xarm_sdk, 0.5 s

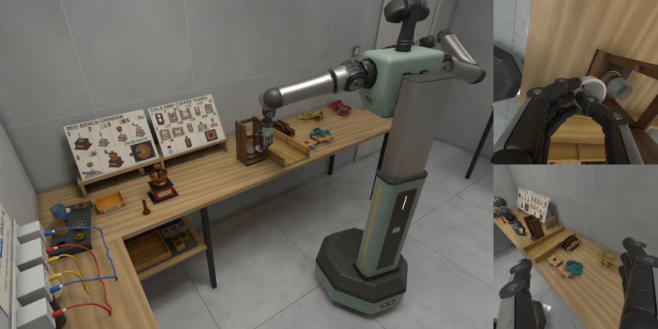R 521 -341 568, 51 79 -34, 85 -52 6, 126, tips 0 -75 145, 23 74 147, 0 74 147, -23 74 147. L 433 509 144, 15 9 -98, 86 48 17, 0, tips 0 8 145, 23 -2 145, 0 -9 146, -23 -2 145. Base. Camera -1058 1081 997, 81 -25 -52, -32 -95 -3
right.set_servo_cartesian([521.1, -340.6, 568.2, 170.2, -69.6, 67.7])
right.set_gripper_position(850)
right.move_thumb(0.0, -75.3, 145.1)
right.move_index(23.0, 73.6, 146.7)
right.move_middle(0.0, 73.6, 146.7)
right.move_ring(-23.0, 73.6, 146.7)
left.set_servo_cartesian([432.8, 509.4, 144.1, 170.0, -0.5, 119.5])
left.set_gripper_position(0)
left.move_thumb(0.0, 7.8, 144.9)
left.move_index(23.0, -1.6, 144.8)
left.move_middle(0.0, -9.4, 146.5)
left.move_ring(-23.0, -1.7, 145.1)
base.move(0.0, 0.0, 0.0)

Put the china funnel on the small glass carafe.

right.set_servo_cartesian([522.0, -340.7, 567.9, 170.4, -69.6, 67.6])
left.set_servo_cartesian([496.9, 528.2, 139.7, 170.4, -0.9, 119.6])
left.set_gripper_position(4)
left.move_thumb(0.0, 1.1, 141.7)
left.move_index(23.0, -0.2, 144.3)
left.move_middle(0.0, 1.3, 142.1)
left.move_ring(-23.0, -0.2, 144.4)
base.move(0.0, 0.1, 0.0)
